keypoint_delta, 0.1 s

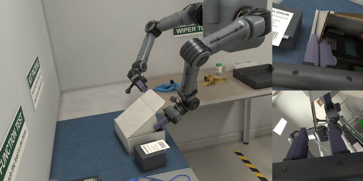R -12 595 1515, 27 9 -96, 46 86 21, 40. L 31 685 1254, -87 39 -31, -36 -6 93, 6. Base. Camera 797, -4 37 93, 100 10 0

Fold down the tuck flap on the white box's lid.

R492505497509481505515479501 L499500500499500505502501496
